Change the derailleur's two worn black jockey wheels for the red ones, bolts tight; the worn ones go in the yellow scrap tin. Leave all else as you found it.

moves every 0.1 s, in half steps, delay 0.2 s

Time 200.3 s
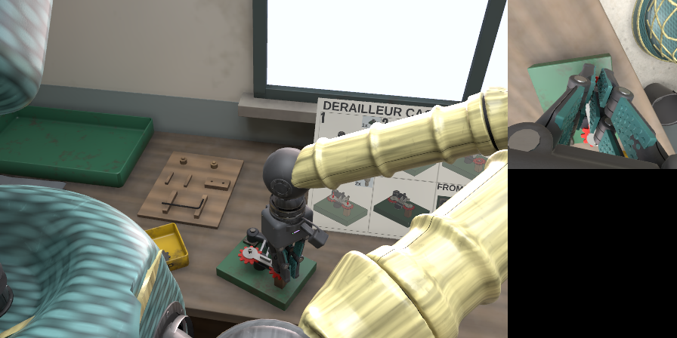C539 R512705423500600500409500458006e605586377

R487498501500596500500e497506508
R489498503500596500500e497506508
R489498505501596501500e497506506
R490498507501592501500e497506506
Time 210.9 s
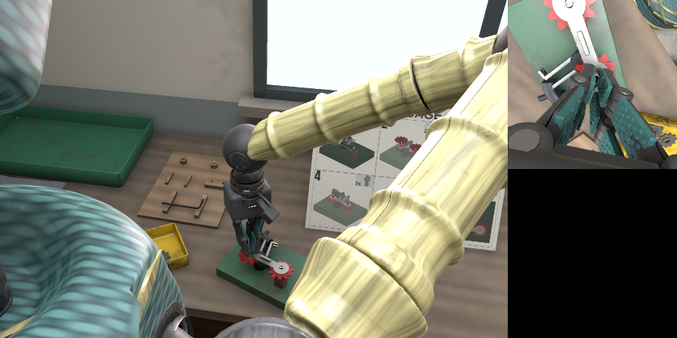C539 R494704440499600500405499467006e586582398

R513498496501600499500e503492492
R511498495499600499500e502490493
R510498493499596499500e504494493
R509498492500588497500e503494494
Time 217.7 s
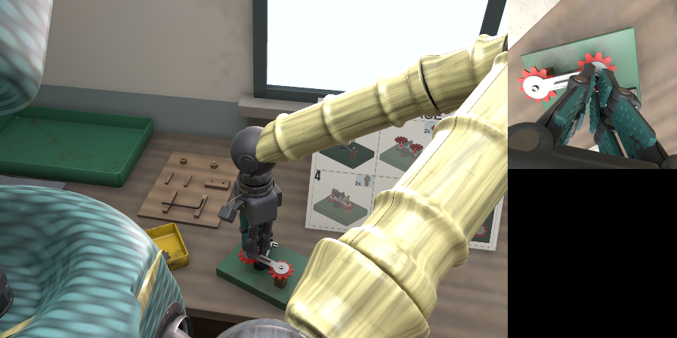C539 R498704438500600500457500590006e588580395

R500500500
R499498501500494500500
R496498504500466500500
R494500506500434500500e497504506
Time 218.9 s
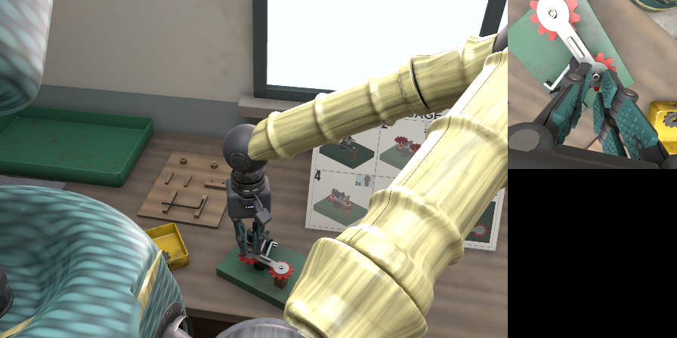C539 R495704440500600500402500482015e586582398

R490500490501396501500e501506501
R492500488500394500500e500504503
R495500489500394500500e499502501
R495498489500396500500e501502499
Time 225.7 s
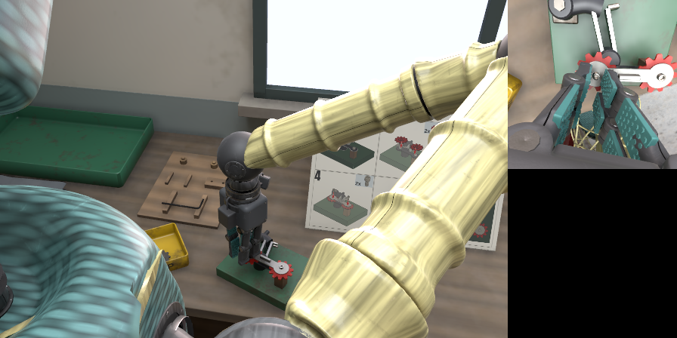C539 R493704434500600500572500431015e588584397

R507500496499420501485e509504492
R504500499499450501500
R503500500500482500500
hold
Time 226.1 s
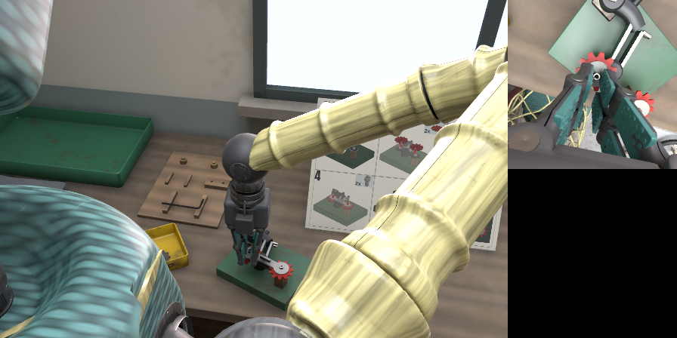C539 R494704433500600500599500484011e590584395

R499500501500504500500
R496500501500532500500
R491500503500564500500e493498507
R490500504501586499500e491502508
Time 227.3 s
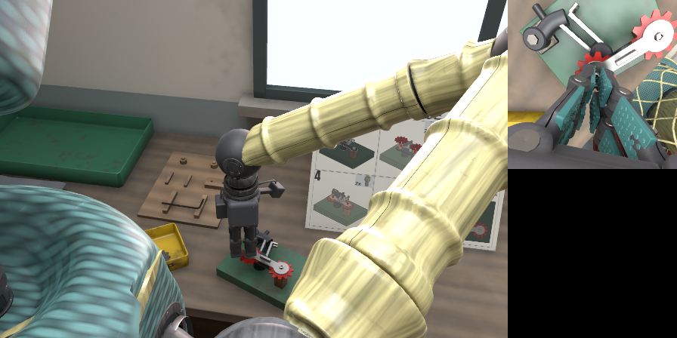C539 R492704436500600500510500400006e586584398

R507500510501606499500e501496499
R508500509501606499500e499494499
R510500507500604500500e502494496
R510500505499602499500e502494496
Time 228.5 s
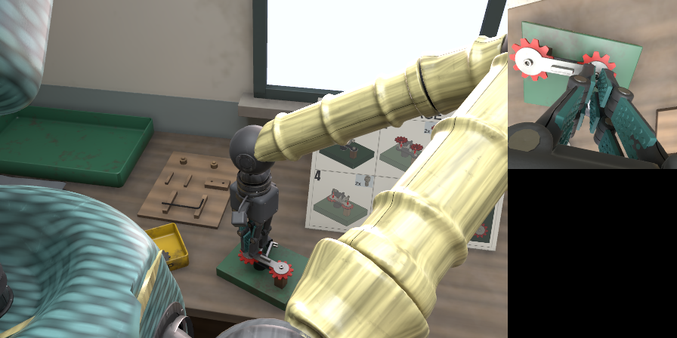C539 R498704439500600500429500571006e588581396

R500498497500522500500
hold
hold
hold
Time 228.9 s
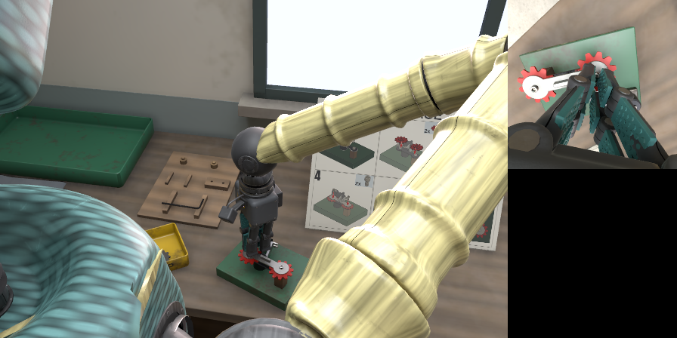C539 R498704438500600500457500590006e588580395

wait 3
R497496500500500500510
R497496500500500500508
R499498499
hold
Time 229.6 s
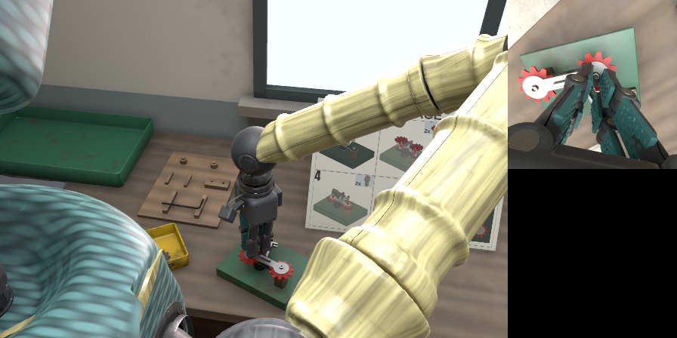C539 R498704438500600500457500590016e588580395

R499500501500490500500
R497500506500460500500e500508503
R494500506500430500500
R493500507500412500500e496506507
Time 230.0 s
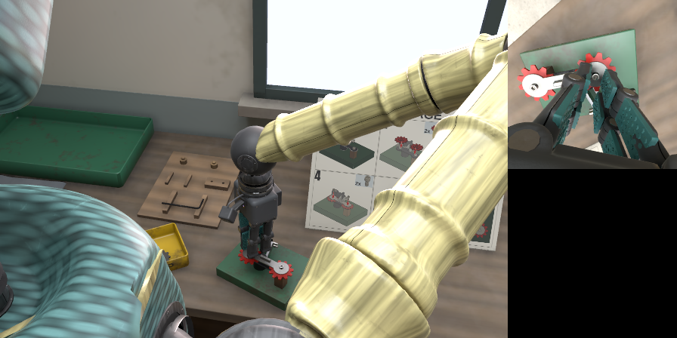C539 R498704438500600500454500589015e588580395

R490500507500402500500e494508508
R487502504500398500500e494506508
R487500501500398500500e494506508
R489500500500400500500e496506507
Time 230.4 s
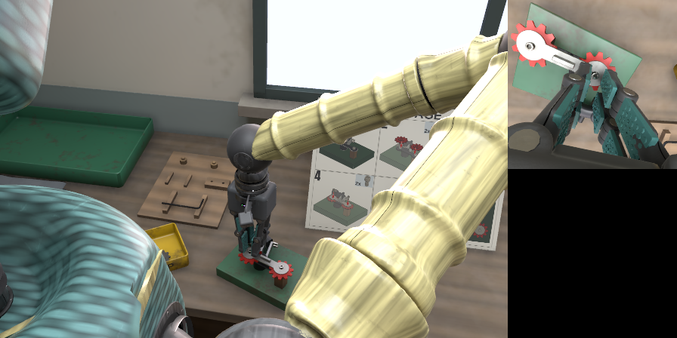C539 R496704440500600500406500535015e587581396

R487500498500400500500e496504507
R487500495500398500500e497504506
R489498494500396500500e498504504
R490500493500396500500e500502503
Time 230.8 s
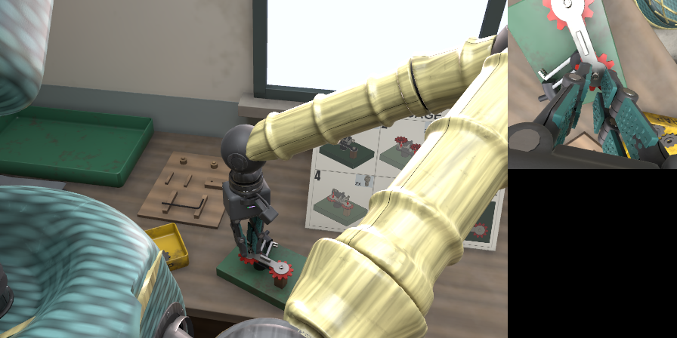C539 R494704440500600500405500469015e586582398

R492500488499394501500e499502501
R493500487499394501500e500502500
R497498489500396500500e501502499
R500500489500398500500e506502497
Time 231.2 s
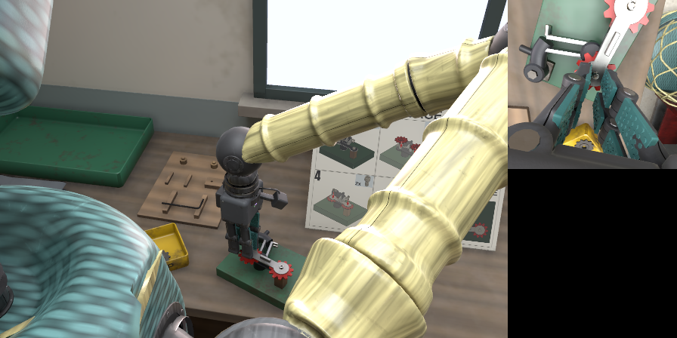C539 R492704437500600500466500406015e586583399

R502500487500400500500e509504495
R503500489500400500500e512502492
R505500490499400501500e509502492
R509498492499400501500e512500489
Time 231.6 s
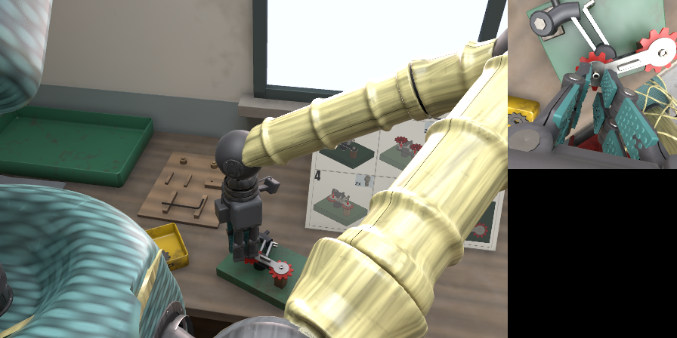C539 R492704435501600500534500406015e587584398

R510498493500400500500e510500490
R509500495500408500500e509500492
R507502496500422500485e507500493
R504500499500454500500
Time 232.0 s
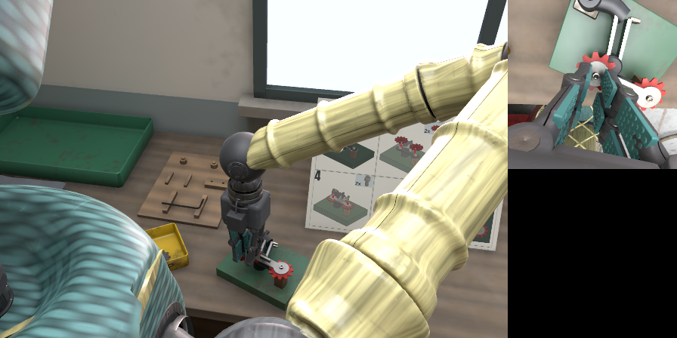C539 R494704433500600500593500464015e589584396

R501498499500484500500
hold
R497498500500506500500
R493498501500534500500
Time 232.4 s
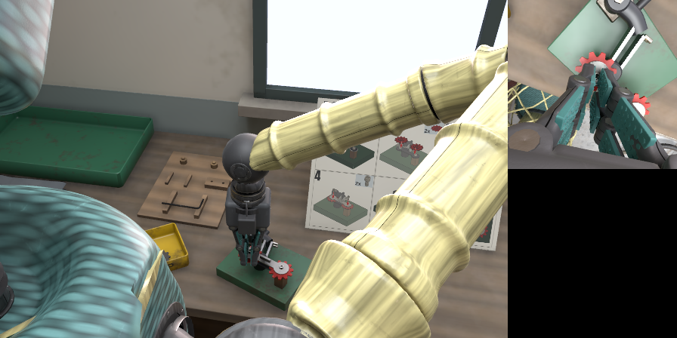C539 R495704433500600500600500492006e590584395

R490498501500566500500e494500506
R489498505500586500500e496504507
R489498505500598500500e496502507
R490498510503602500500e493500507
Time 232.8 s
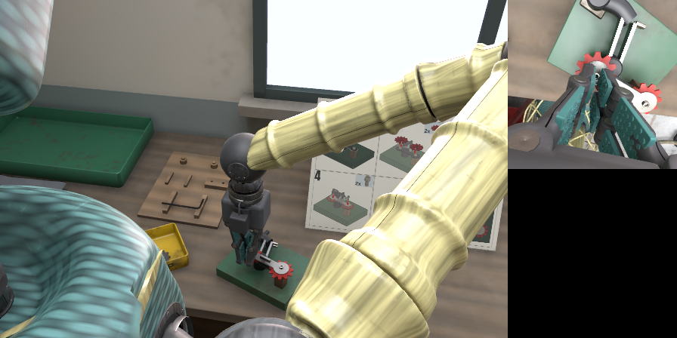C539 R494704433501600500591499459006e589584396

R493498510501600499500e493498507
R494498511500600500500e494500506
R497498511501602499500e496498504
R498498513501602499500e493494504
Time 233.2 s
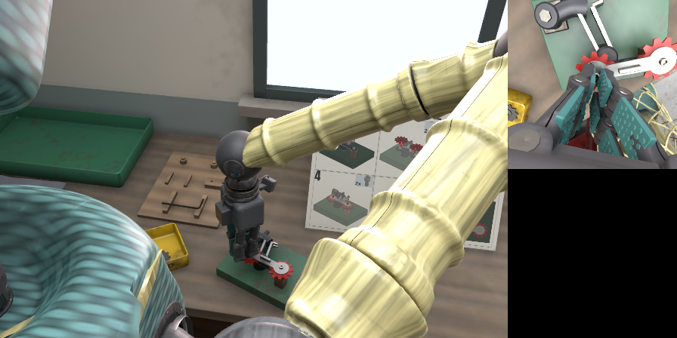C539 R492704435500600499545499411006e587584398

R501498513501602499500e494494503
R503498511501604499500e496494501
R505498509501606499500e503496497
R508498509501606499500e500494497
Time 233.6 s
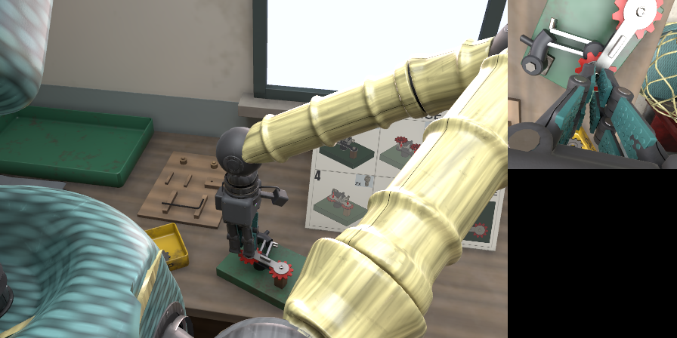C539 R492704438500600499460499408006e586583399

R508498506501604499500e502494496
R510498505501602499500e503496494
R510498502499600499500e503494494
R510498499499600499500e507494493
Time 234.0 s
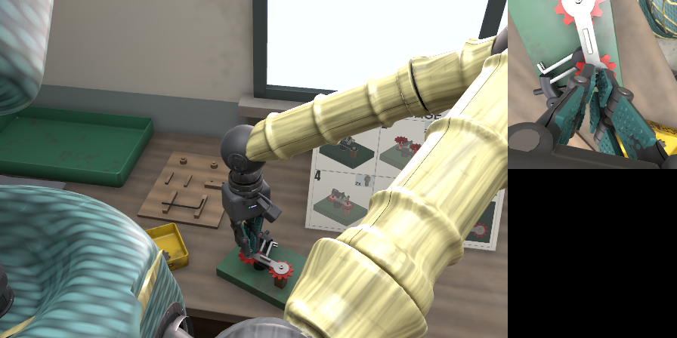C539 R494704440500600500406500466006e586583398

R510498496500602500500e504494493
R509498495500602500500e506494492
R509498492499600499500e504494493
R506498492499594499500e503494494
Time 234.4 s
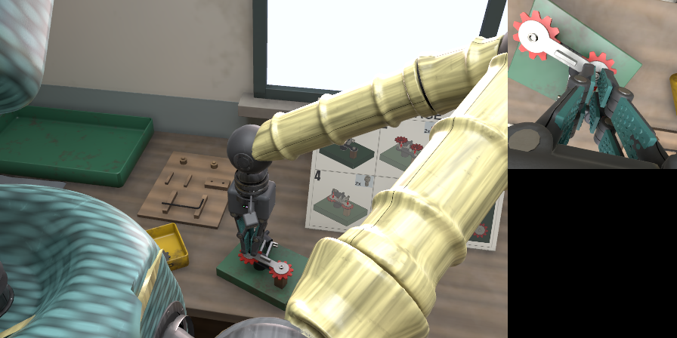C539 R497704440500600500409500542006e587582397

R503498492499582499500e503494494
R502498493500552500500
R499498496500520500500
hold
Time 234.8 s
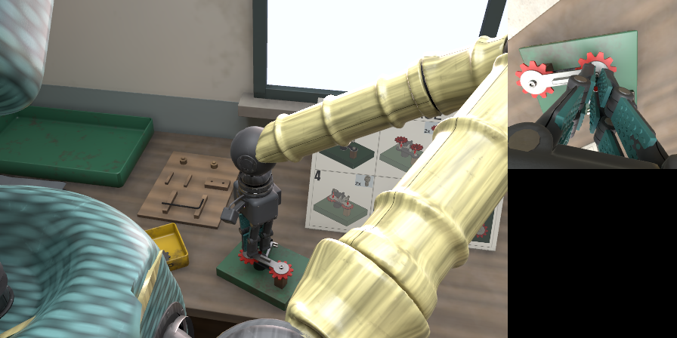C539 R498704438500600500453500588006e588581395

R497498500
R497498500500498500510
R497498500500498500508
hold
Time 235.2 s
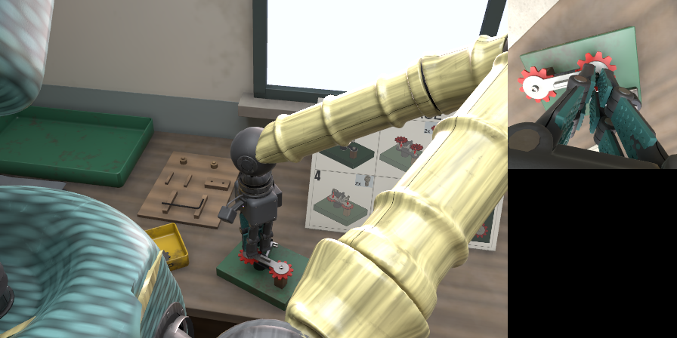C539 R498704438500600500458500591006e588580395

hold
R500500500500498500500
R497500503500472500500
R494498506499440501500e500506503
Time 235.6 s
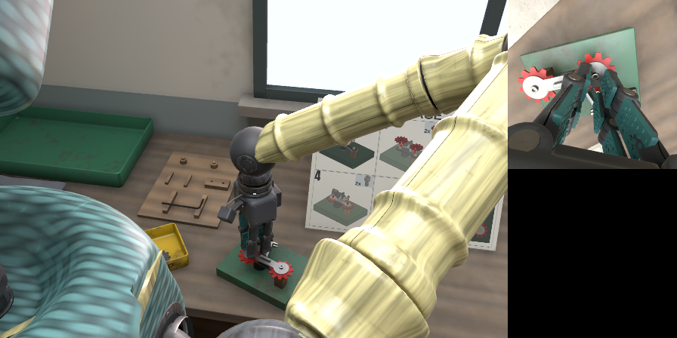C539 R498704438501600500457500590015e588580395

R493498507499418501500e501510504
R493500507500404500500e498508507
R489500505500400500500e493506510
R487500504500400500500e494504508
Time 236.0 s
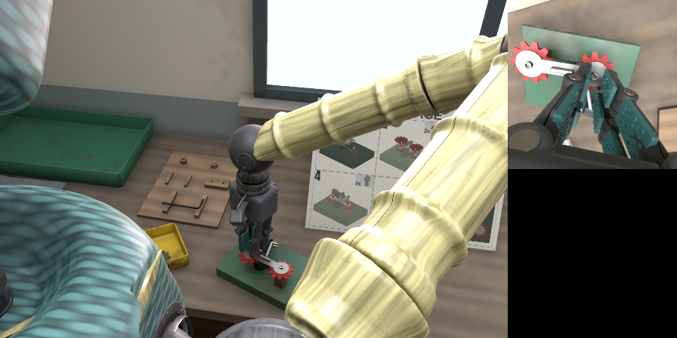C539 R497704439500600500425500567015e588581396

R487500501500398500500e496504507
R487500498500398500500e496504507
R487500495500400500500e497504506
R489500494500398500500e498504504
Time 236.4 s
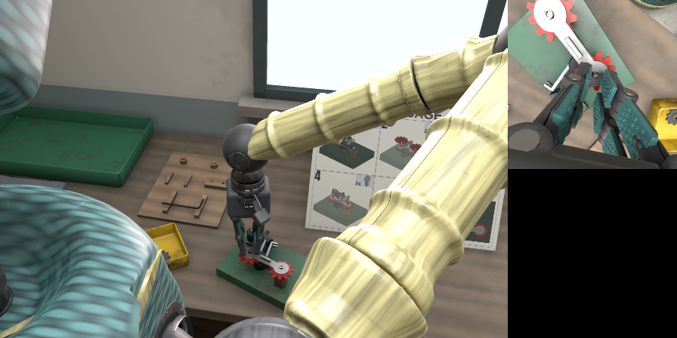C539 R494704440500600500401500485015e586582398

R490500493499394501500e501502501
R490500490499394501500e501504501
R492500488500396500500e501504501
R495500489500396500500e500498500
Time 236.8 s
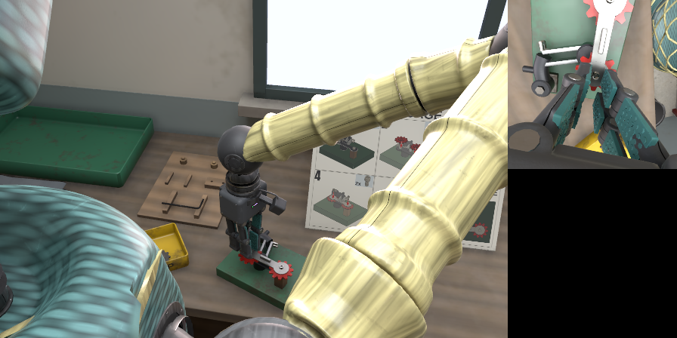C539 R492704439500600500441500419015e586583399

R499498487500396500500e504500496
R502498487499398501500e507502493
R503500489499400501500e506502494
R505500490501400501500e509502492
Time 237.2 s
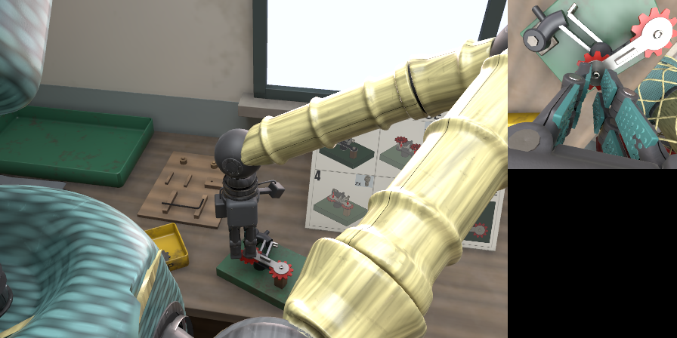C539 R492704436501600500517500401015e586583399

R507500490501400501500e510502490
R509500492500400500500e509502492
R509500495500404500500e509502492
R509500497500412500485e509502492
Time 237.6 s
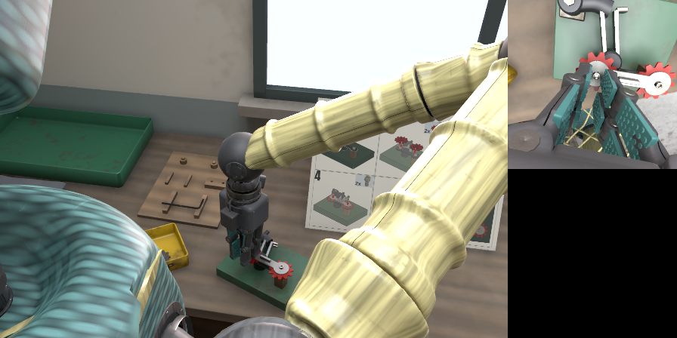C539 R493704434500600500575500434015e588584397

R506500497500440500500e506500494
R503500497500476500500
hold
hold
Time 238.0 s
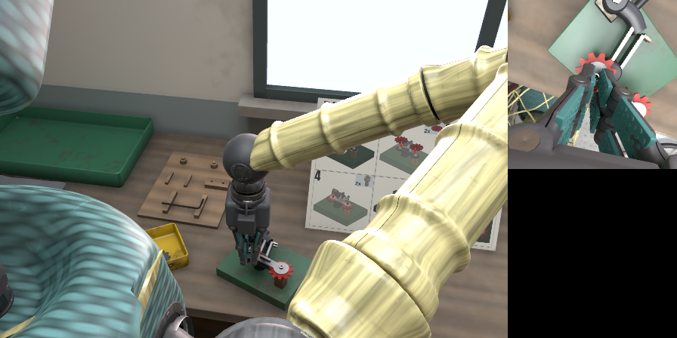C539 R495704433500600500599500490007e590584395

R494500500499522499500
R492500500500554500500e493500507
R489500503500580500500
R489500505500594500500e494504508
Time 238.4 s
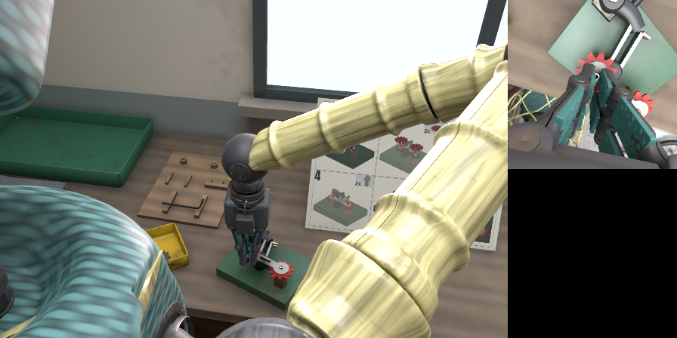C539 R494704433501600500598499480006e589584396

R488500508500600500500e494504508
R490500510501602501500e493502507
R493500510501602501500e494500506
R494500511500602500500e494498506
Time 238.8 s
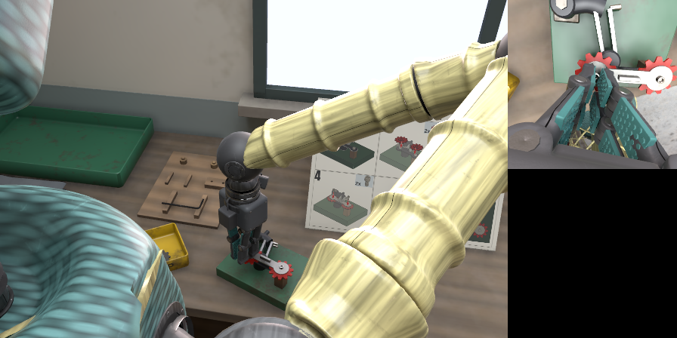C539 R493704434501600500568499427006e587584397

R497500511500600500500e496500504
R500500511501602499500e499500501
R503500511501604499500e499498501
R504498510501606499500e500496500
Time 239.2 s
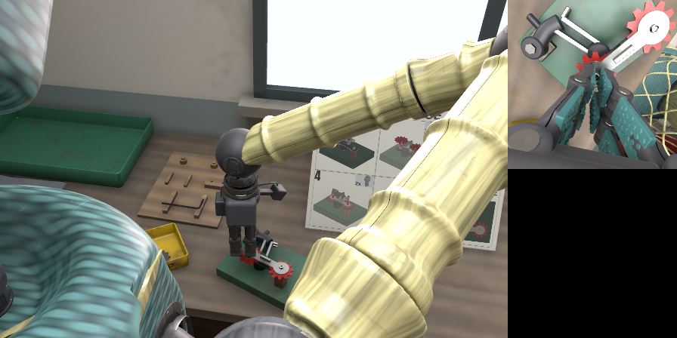C539 R492704437500600499487499401006e586584399

R505498509501606499500e503496497
R507498507501604499500e500496497
R508498506500602500500e502494496
R510498505500602500500e503494494
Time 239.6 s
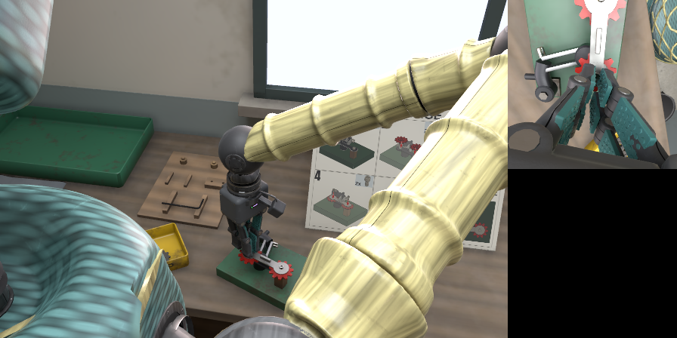C539 R493704439500600500425500433006e586583399

R511498500501602499500e504494493
R510498499501602499500e506496492
R510498496499600499500e504494493
R509498495499600499500e504492493
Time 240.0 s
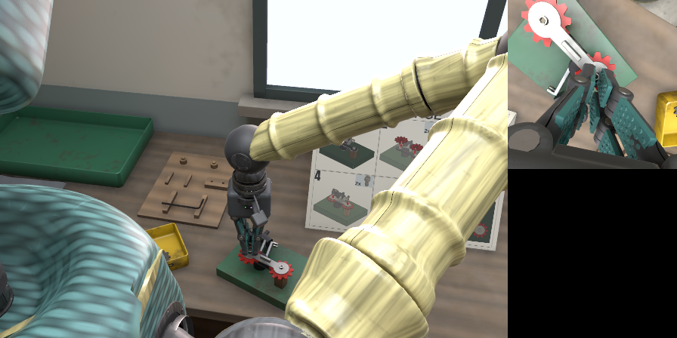C539 R495704440500600500400500506006e587582397

R507498493500598500500e506494492
R506498492500588500500e504494493
R503498494500566500500e502494496
R500498497499532499500
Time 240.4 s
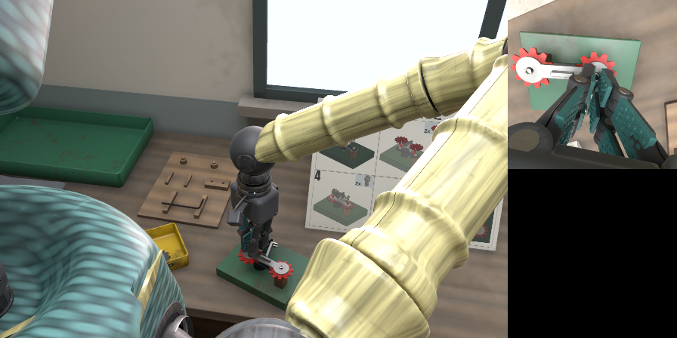C539 R498704439500600500432500573006e588581395

R499498499
hold
hold
R499498499500500500510
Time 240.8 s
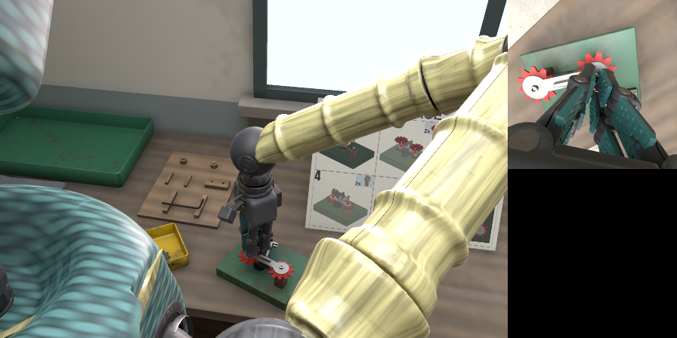C539 R498704438501600500457500590006e588580395

R499498499500500500508
hold
hold
R500500503499486501500
R497500506499454501500e501506501
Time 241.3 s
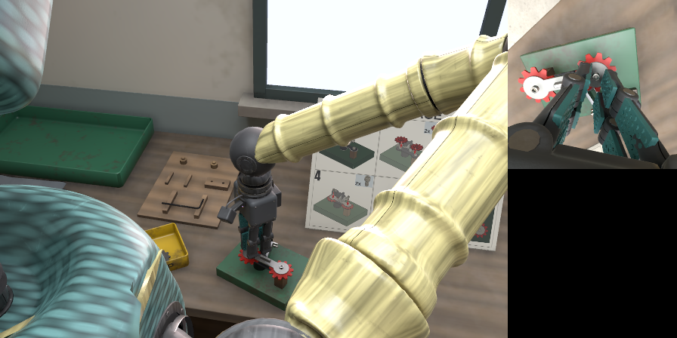C539 R498704438501600500457500590015e588580395

R493498507500424500500
R490498507500408500500e496506507
R489500505500402500500e498510507
R490502504500400500500e498508507
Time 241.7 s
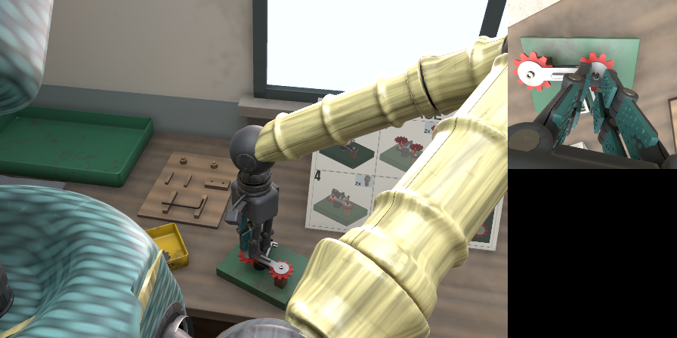C539 R497704439500600500430500572015e588581396

R489500503501398501500e497506506
R486500500500398500500e496504507
R486498497500400500500e493502507
R487500495499398501500e498502504
